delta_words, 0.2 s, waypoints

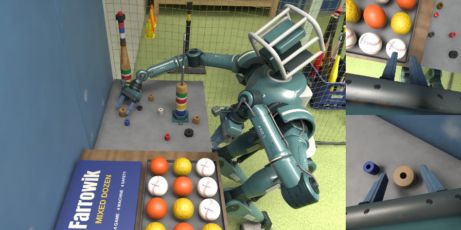R -243 993 1172, -47 71 -52, -74 0 67, 67. L 170 736 704, -42 91 1, 1 0 100, 24. Base. Camera 1030, 2 66 75, 100 -2 0

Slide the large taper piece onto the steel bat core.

R left 2 down 13 near 2 tipaway 0 L right 0 B500500500
